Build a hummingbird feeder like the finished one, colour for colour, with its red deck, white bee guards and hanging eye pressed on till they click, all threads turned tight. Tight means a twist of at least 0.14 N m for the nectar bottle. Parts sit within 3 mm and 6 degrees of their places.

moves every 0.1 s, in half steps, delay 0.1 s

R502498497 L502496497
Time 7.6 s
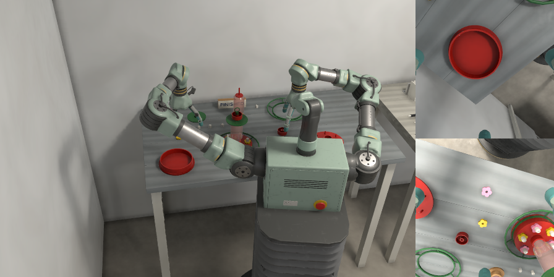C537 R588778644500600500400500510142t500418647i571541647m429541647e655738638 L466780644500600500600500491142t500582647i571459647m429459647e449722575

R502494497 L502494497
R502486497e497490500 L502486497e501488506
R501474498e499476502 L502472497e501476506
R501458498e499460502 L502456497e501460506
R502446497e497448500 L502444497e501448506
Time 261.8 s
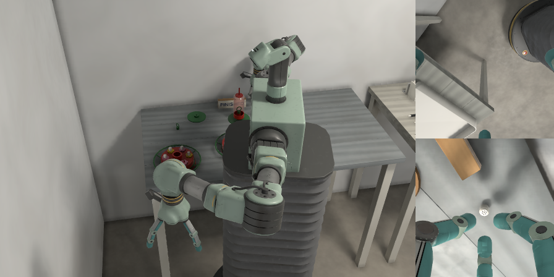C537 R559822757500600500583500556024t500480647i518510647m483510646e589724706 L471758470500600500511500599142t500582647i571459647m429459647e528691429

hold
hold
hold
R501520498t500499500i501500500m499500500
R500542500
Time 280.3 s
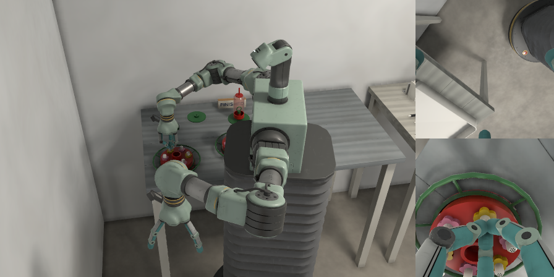C537 R449820655499600500592501539000t500496646i506506648m493506647e505747695 L472758469500600500511500599142t500582647i571459647m429459647e527690429

hold
R503510502
R506482502
R512474504
R523470503
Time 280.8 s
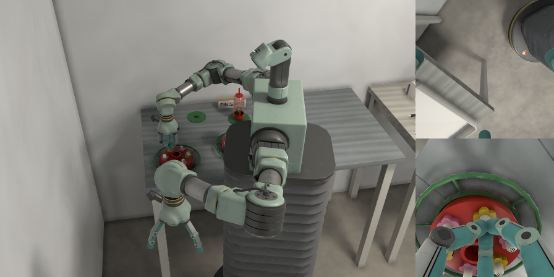C537 R449819655500600500592500540000t500495646i506505648m493505648e505747695 L472758470500600500511500599142t500582647i571459647m429459647e527690429

R556474506t500507497i489492494m511493494
R582484508t500508496i488491493m512493493
R581502510t500509496i487491492m513492492
R557516509
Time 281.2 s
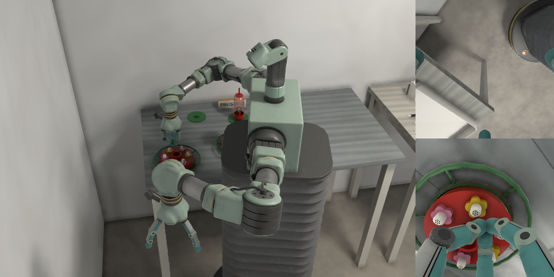C537 R455816656500600500592500540000t500495647i506505648m493504648e510744699 L471758470500600500511500599142t500582647i571459647m429459647e528691429

R526530505t500509495i487491491m513492491
R508534503t500509495
R502534501t500504498i493495496m507496496
R502534501t500506497i490493494m510494494
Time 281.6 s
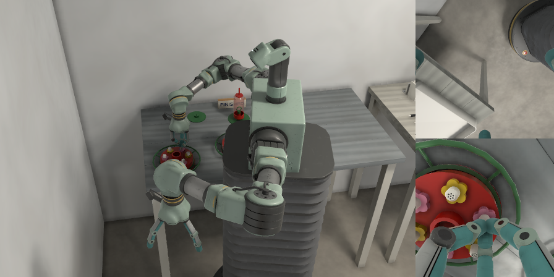C537 R462819657500600500592500540000t500495647i506505648m493505648e515745701 L471758470500600500511500599142t500582647i571459647m429459647e528691429

R502538504
R502540504
hold
hold
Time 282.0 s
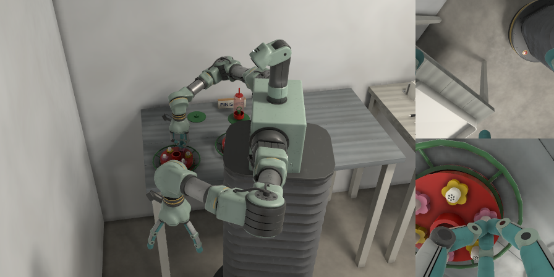C537 R462820657499600500592501540000t500497645i506507648m493507648e515746701 L472758469500600500511500599142t500582647i571459647m429459647e528691429

hold
R505508504
R509482502
R511472496
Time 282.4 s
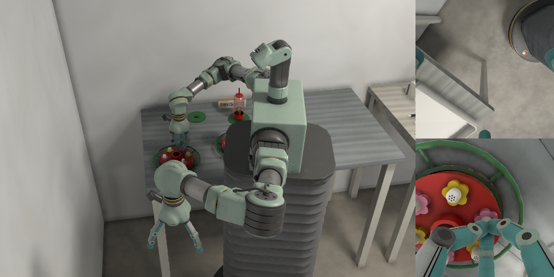C537 R462820657499600500592501540000t500497645i506507648m493507648e515746701 L472758470500600500511500599142t500582647i571459647m429459647e527690429

R517468485
R535474459t500507497i489492493m511493494
R552486439t500508496i488491492m512492493
R549502440i487491491m513491492
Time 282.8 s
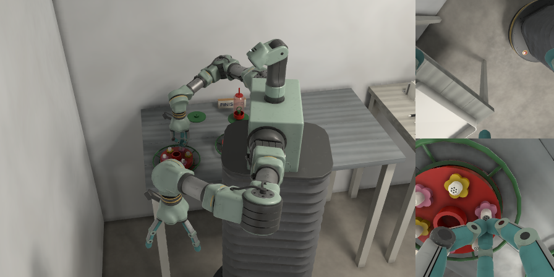C537 R464816655500600500592500540000t500495647i506505648m493505648e515744702 L471758471501600500511500599142t500582647i571459647m429459647e528691429

R536518457t500509495i487490491
R519528479500500500500t500510495i486490491m514491491
R508534493t500511494i484489490m516490490
R503532500t500509496i487491492m513492492
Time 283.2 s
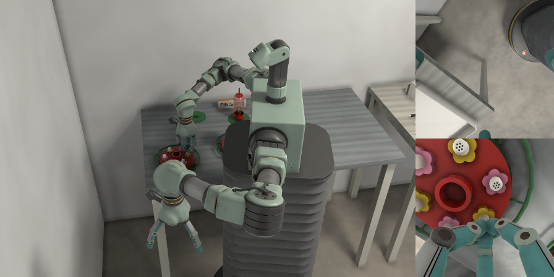C537 R470818646500600500592500540000t500495647i506505648m493505648e514747701 L471758470500600500511500599142t500582647i571459647m429459647e528691429

R500532503t500503498i494495496m506496496
R499538504t500506497i490493494m510494495
R499540504
hold
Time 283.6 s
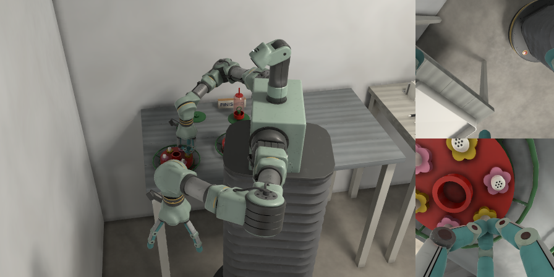C537 R470820646499600500592501540000t500497646i506507648m493506648e514748700 L472758470500600500511500599142t500582647i571459647m429459647e528691429

R504538505
hold
hold
hold
R505508504
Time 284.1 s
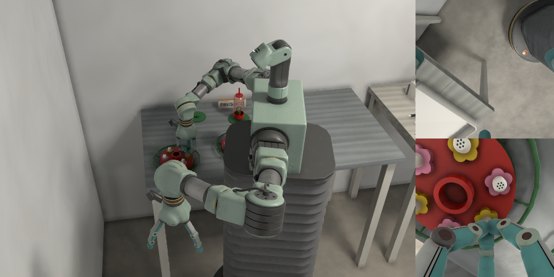C537 R470820646499600500592501540000t500497645i506508648m493507648e514748700 L472758470500600500511500599142t500582647i571459647m429459647e527690429

R506480505
R505468504
R503462502
R506470499i491492494m509493494
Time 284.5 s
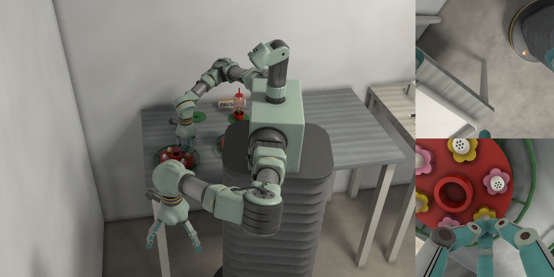C537 R470817646500600500592500540000t500495647i506506648m493505648e514747700 L470758470501600500511500599142t500582647i571459647m429459647e528690429

Ri490492494m510493494
Rt500507496i489492493m511493493
Rt500508496i488491492m512492492
Ri487491492m513492492
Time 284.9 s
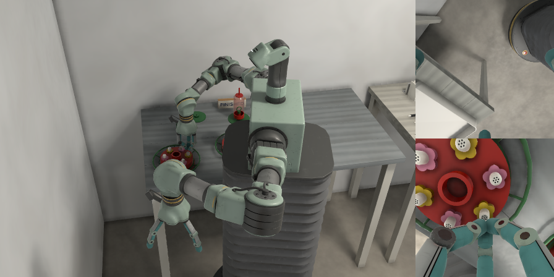C537 R471815646500600500592500540000t500495647i506505648m493505648e514745701 L471758470500600500511500599142t500582647i571459647m429459647e528691429

Rt500510495i486490491m514491491
Rt500505498i492494496m507495496
Rt500503499i495495497m505496497
Rt500502499i495496497m505497497
Ri495496497m505497497
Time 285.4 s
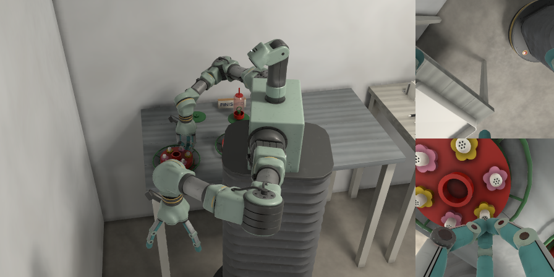C537 R470815646500600500592500540000t500495647i506505649m493505648e514745701 L471758470500600500511500599142t500582647i571459647m429459647e528691429

hold
Rt500503498
hold
Ri495496496m506497496
Rt500504498i494496496m507496496
hold
R503496502t500503498
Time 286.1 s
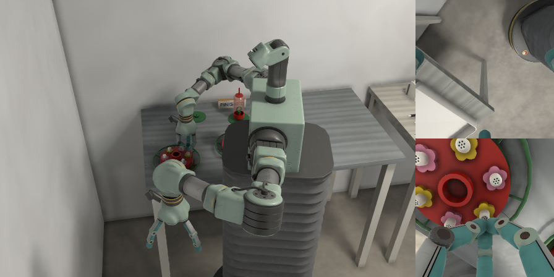C537 R471815646500600500592500540000t500494647i506505648m493505648e514745701 L471758470500600500511500599142t500582647i571459647m429459647e528691429

R507494511500498500500t500493500i503501499m497502499
R510490523500496500500t500474501i520511500m481511500
R520484546500492500500t500463500i531518499m470518499
R532476570500488500500t500468499i529517499m472516499
R546468594500484500500
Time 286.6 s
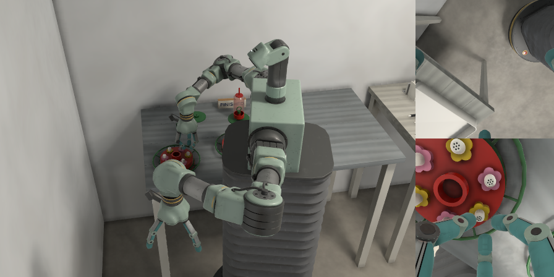C537 R472814649500600500591500542034t500473648i520512648m480512648e516744703 L471758470500600500511500599142t500582647i571459647m429459647e528691429

R556464607500480500500t500494499i508504499
R564460613500478500500t500499500m497502500
R569460614500478500500t500501500m499500500
R573458612500478500500
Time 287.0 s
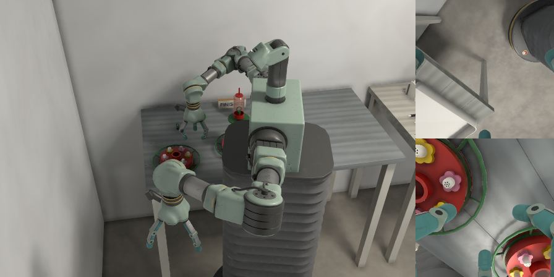C537 R480809665500600500586500551072t500455646i538523647m462522646e532736710 L471758470500600500511500599142t500582647i571459647m429459647e528691429

R578460608500478500500
R580460605500478500500
R584460603500478500500
R587460600500478500500
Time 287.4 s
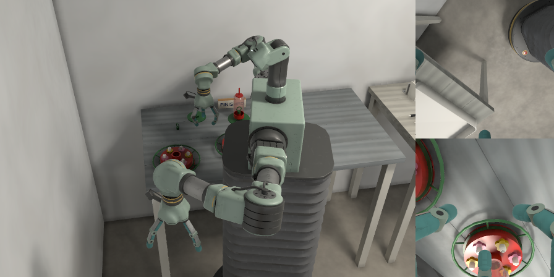C537 R490803681500600500580500560072t500456646i538522647m462522646e553726713 L471758470500600500511500599142t500582647i571459647m429459647e528691429

R588458599500478500500
R589458597500478500500e607454479
R591458598500478500500e601456474
R591460598502478501500
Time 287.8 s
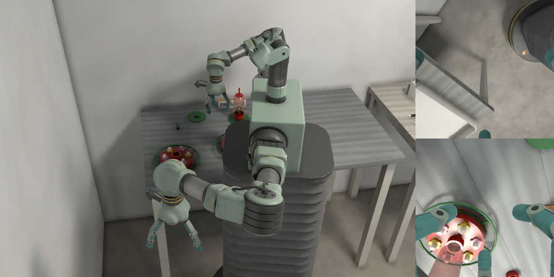C537 R503797697500600499572501569072t500456646i538522647m462522646e572716711 L471758470500600500511500599142t500582647i571459647m429459647e528691429

R591460598501476498500
R588460599501476498500
R586460597501478498500
R580462593500480500500
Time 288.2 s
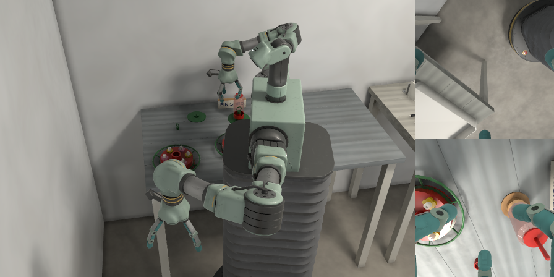C537 R520790716500600500562500579072t500456646i538522647m462522646e586710707 L471758470500600500511500599142t500582647i571459647m429459647e528690429

R570466582502482501500e537480478
R554474564500486500500
R537482544500490500500
R520488523500494500500
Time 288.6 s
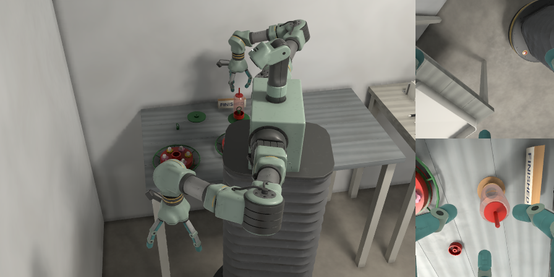C537 R531784730500600500553500585072t500456646i538522647m462522646e593705703 L471758470500600500511500599142t500582647i571459647m429459647e528691429

hold
hold
hold
hold
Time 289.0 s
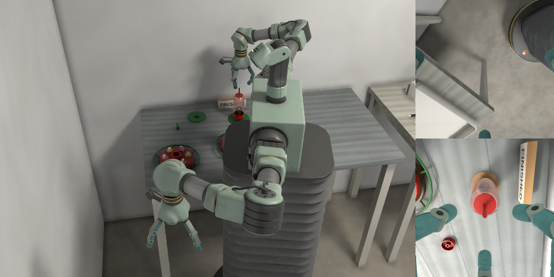C537 R533783733500600500551500586072t500456646i538522647m462522646e594705702 L471758470500600500511500599142t500582647i571459647m429459647e528691429

hold
R502498497
hold
R502498497
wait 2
R501524498
R501552498
R498582499
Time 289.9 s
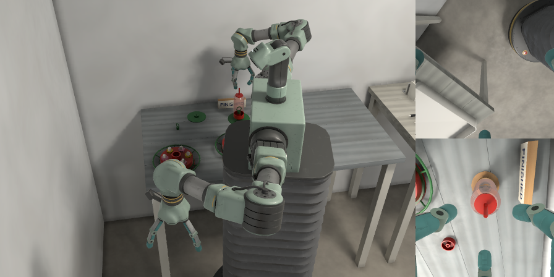C537 R534784733500600500551500586072t500456646i538522647m462522646e594705702 L471758470500600500511500599142t500582647i571459647m429459647e528691429

R499596502
R500592500e477538517
R500578500
R501554498
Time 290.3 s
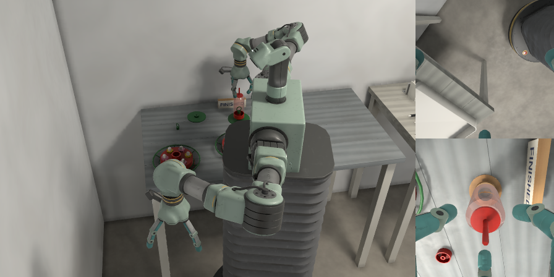C537 R533798733500600499551501586072t500456646i538522647m462522646e590709705 L471758470500600500511500599142t500582647i571459647m429459647e528691429

R501534498
hold
hold
hold
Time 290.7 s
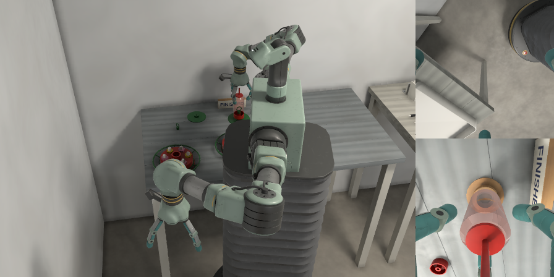C537 R533806733500600500551500586072t500456646i538522647m462522646e588712706 L471758470500600500511500599142t500582647i571459647m429459647e528690429

R501498498
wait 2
Rt500508500i493495500m507496500
Rt500512500i490494500m510494500
Rt500511500i490494500m510494500
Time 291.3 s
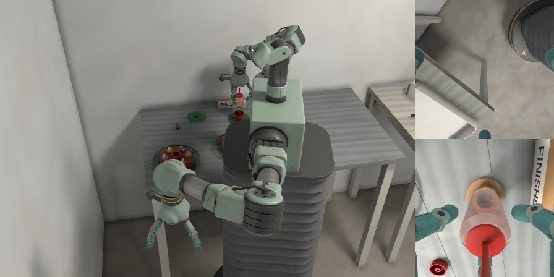C537 R533806733500600500551500586066t500460646i535521647m464520646e588713706 L471758470500600500511500599142t500582647i571459647m429459647e528690429

Rt500502500i496498499m504498499
Rt500508498i488493496m511494496
Rt500516494i479488491m521488491
Rt500522492i473485487m527485488
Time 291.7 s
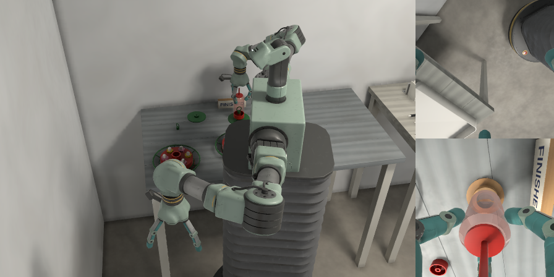C537 R533806733500600500551500586051t500467646i529517646m471517646e588713706 L471758470500600500511500599142t500582647i571459647m429459647e528690429

Rt500520492
R503490500
R503480500
R502460497500498500500t500519493
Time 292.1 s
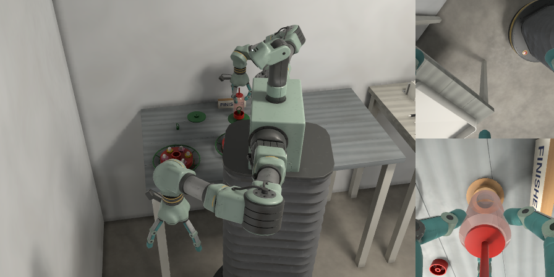C537 R533806733500600500551500586049t500468645i529516646m472516645e588713706 L471758470500600500511500599142t500582647i571459647m429459647e528690429

R501436496500496500500
R494420488500490500500
R484416478500482500500
R469432461500472500500e504482495
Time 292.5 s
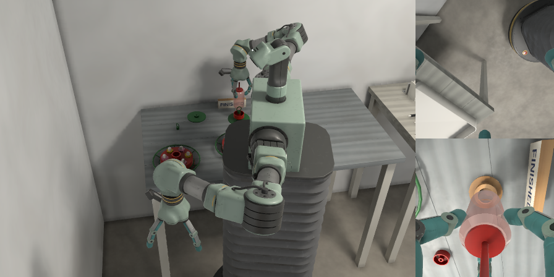C537 R533796732500600500548500588049t500468645i529516646m472516645e591709705 L471758470500600500511500599142t500582647i571459647m429459647e528690429

R456454446500462500500e490492503
R444474431500456500500e477504510
R436488423500452500500e465508516
R434492419500452500500e460514519
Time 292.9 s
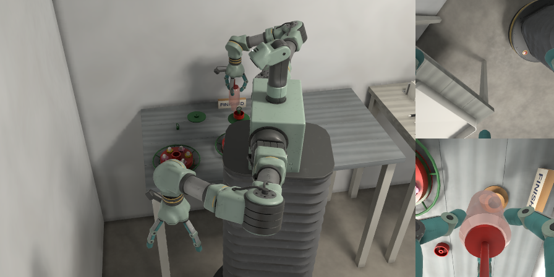C537 R525789723500600500529500596049t500468645i529516646m472516645e590707705 L471758470500600500511500599142t500582647i571459647m429459647e528691429

R434494419500452500500
R434494419500452500500
R434494419500452500500
R433496417500452500500
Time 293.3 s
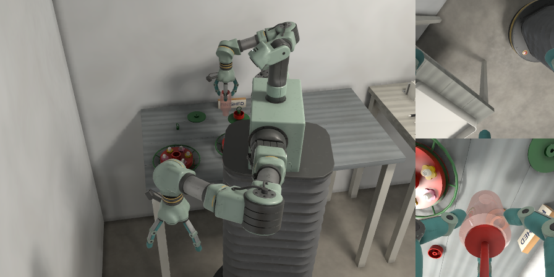C537 R514789710500600500502500600049t500468645i529516646m472516645e583709708 L471758470500600500511500599142t500582647i571459647m429459647e528690429

R433494417499452502500
R433494417499452502500
R434494419499452502500
R434494419500452500500
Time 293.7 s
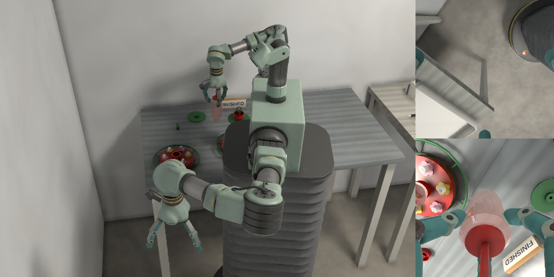C537 R503788697500600500475500597049t500468645i529516646m472516645e572714711 L471758470500600500511500599142t500582647i571459647m429459647e528690429

R434494419500452500500
R433494417500452500500
R433494417500452500500
R433494417500452500500
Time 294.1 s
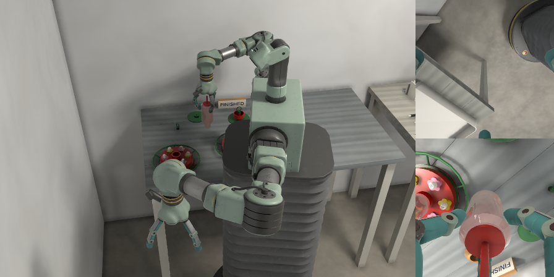C537 R492788684500600500450500587049t500468645i529516646m472516645e558722713 L471758470500600500511500599142t500582647i571459647m429459647e528690429

R433494420500452500500
R434494419499452502500i473487488
R433494420499452502500
R434494419500452500500
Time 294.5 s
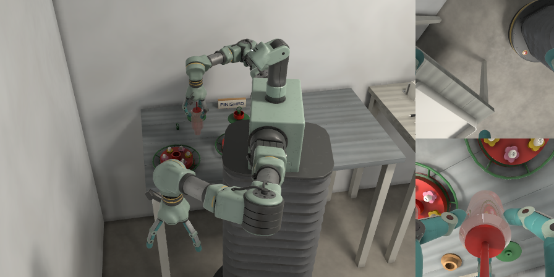C537 R480787671500600500428500570049t500468645i528517646m471516646e540730712 L471758470500600500511500599142t500582647i571459647m429459647e528690429

R434494419502452501500
R433494417502452501500
R434494419500452500500
R436494423500454500500
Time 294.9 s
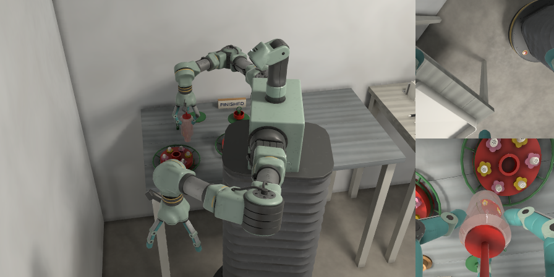C537 R469787657500600500412500548049t500468645i528517646m471516646e522735707 L471758470500600500511500599142t500582647i571459647m429459647e528691429

R441494429499458502500
R453496440499466502500
R468496457499474502500
R481496475
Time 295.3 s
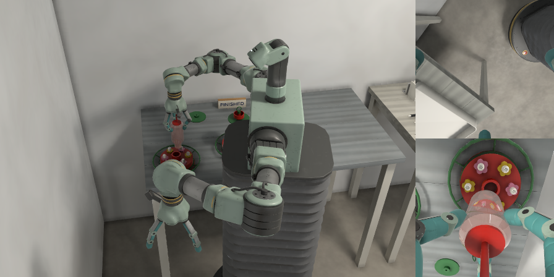C537 R460786646500600500404500527049t500468645i528517646m471516646e507736699 L471758470500600500511500599142t500582647i571459647m429459647e528691429

R493498489500492500500
Ri474486488m527487488
hold
hold
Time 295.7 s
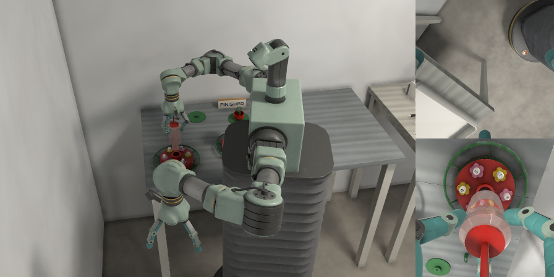C537 R458786644500600500402500522049t500468645i528517646m471516646e503736697 L471758470500600500511500599142t500582647i571459647m429459647e528691429

hold
hold
hold
R502496504
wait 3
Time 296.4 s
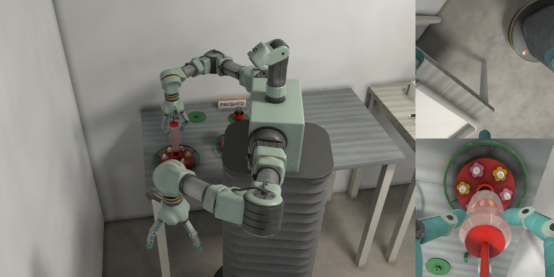C537 R458786644500600500402500522049t500468645i528516646m472517646e503736697 L471758470500600500511500599142t500582647i571459647m429459647e528691429

hold
R503514500
R503530500
R504542501
R504540501
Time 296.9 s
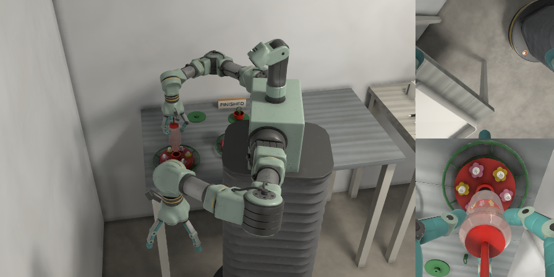C537 R458789644500600500402500522049t500468645i528517646m472517646e503736697 L471758470500600500511500599142t500582647i571459647m429459647e528691429

R504532501
R504524501
R503518500
R503516500
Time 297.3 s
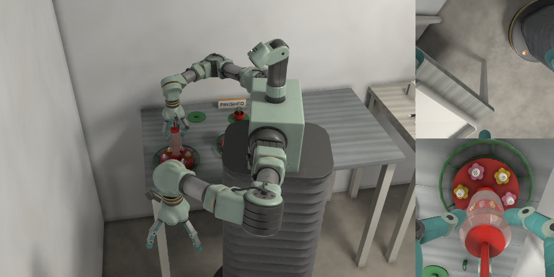C537 R458794644500600500402500522049t500468645i528516646m472517646e504740697 L471758470500600500511500599142t500582647i571459647m429459647e528691429

R503516500
R502514501
hold
hold
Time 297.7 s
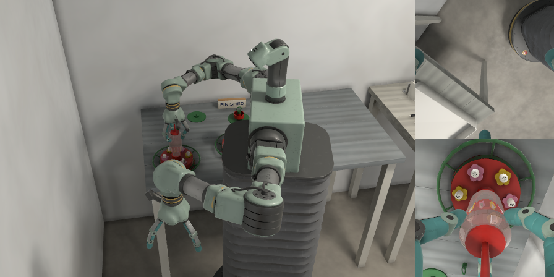C537 R458797644500600500402500522049t500468645i528517646m472517646e505741697 L471758470500600500511500599142t500582647i571459647m429459647e528691429

hold
R503502502500524500500i473487488
R503502502500550500500
R503502502500586500500
R503502502500612500500
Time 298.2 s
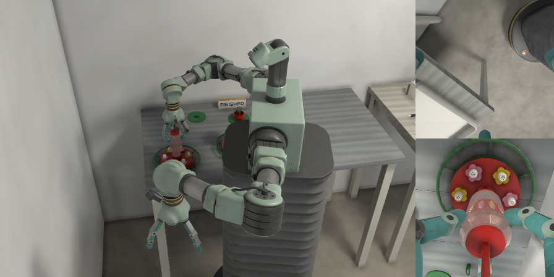C537 R458797644500600500405500531049t500468645i528517646m472517646e505742697 L471758470500600500511500599142t500582647i571459647m429459647e528691429

R503502502502630501500e502536491
R503502502502636501500
R503502502500638500500
R503502502500640500500e501516496
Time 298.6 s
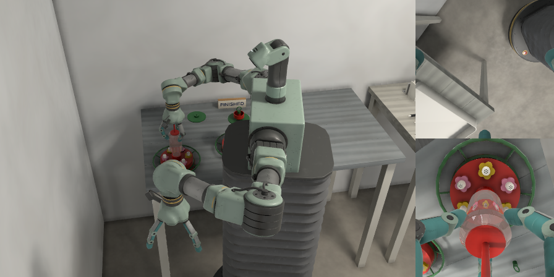C537 R458797644500600500443500582049t500468645i528517646m472517646e505746696 L471758470500600500511500599142t500582647i571459647m429459647e528691429

R503502502500640500500
R503502502500640500500e500504497
R503502502500640500500e500506497
R503502502500640500500e498502499
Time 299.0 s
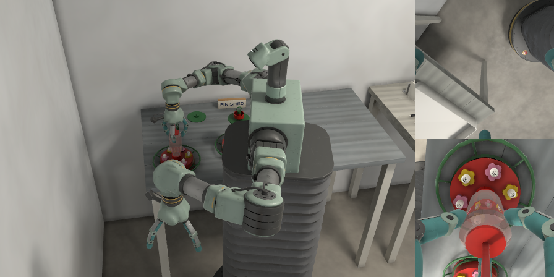C537 R458798644500600500517500599049t500468645i528517646m472517646e505749695 L471758470500600500511500599142t500582647i571459647m429459647e528691429

R504502501500640500500e498502499
R506502502500638500500e498500499
R506502502500638500500e498500499
R504502501500638500500e498502499
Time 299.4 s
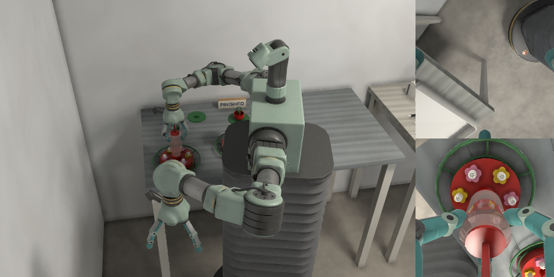C537 R458798644499600500581501559049t500468645i529517646m472517646e505749695 L471758470500600500511500599142t500582647i571459647m429459647e528691429

R504502501500640500500e497502498
R504502501498640499500i472488488m526486488e497500498
R504502501498640499500
R504502501498640499500e498506496
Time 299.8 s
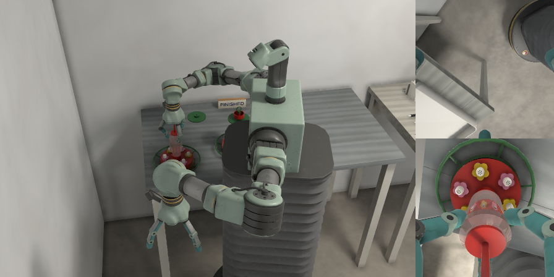C537 R458798644499600500599501486049t500468645i528517646m472517646e506749695 L471758470500600500511500599142t500582647i571459647m429459647e528691429

R504502501498640499500e498504496
R504500501498640499500e497498498
R504502501498638499500e497500498
R503502500500638500500e497502498
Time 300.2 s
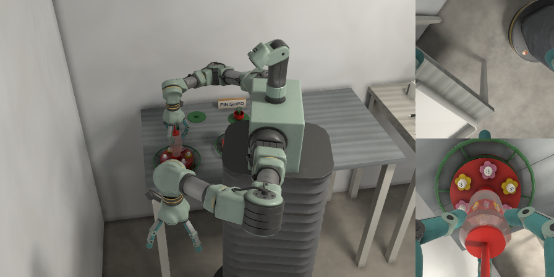C537 R458798644499600500561500421049t500468645i528517646m471516646e506749695 L471758470500600500511500599142t500582647i571459647m429459647e528691429

R503502500500638500500e497502498
R503500500500640500500e497502498
R503500500498640499500e500506497
R503500500497636500500
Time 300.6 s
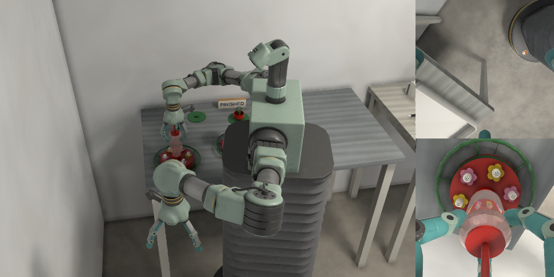C537 R458798644500600501499501400049t500468645i528517646m471516646e505749695 L471758470500600500511500599142t500582647i571459647m429459647e528691429

R503500500499620502500
R503500500500596500500
R502500501500562500500
hold
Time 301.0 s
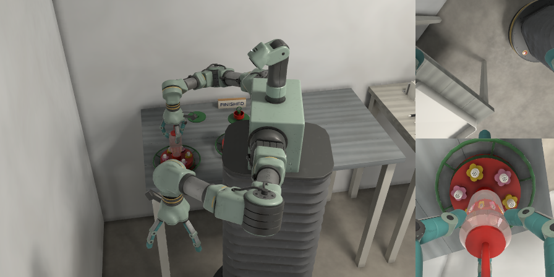C537 R458798644500600500428500430049t500468645i528517646m471517646e506752694 L471758470500600500511500599142t500582647i571459647m429459647e528691429

R502500501
hold
hold
R502498501t500514496i479490492m521490492
